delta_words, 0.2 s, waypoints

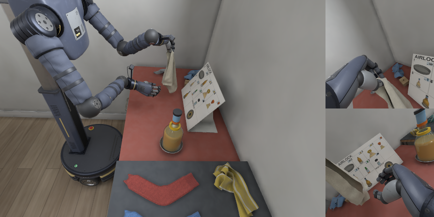R 13 638 879, 64 37 68, 73 0 -69, 25, tips 15 28 124, 21 68 125, 4 68 126, -12 69 122, -28 72 109. L 96 448 995, 41 88 26, -33 41 -85, 0, tips 18 -34 126, 20 -47 120, 6 -35 93, -12 -81 122, -27 -83 109. Base. Camera 1572, 6 69 72, 100 -8 0

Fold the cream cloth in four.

R right 3 away 10 tipaway 1 cw 1 open 4t500497501i500501500m500501499r500500500l500500500 L right 0t499495499i500503498m501501498r500500500l500500500 B500500500
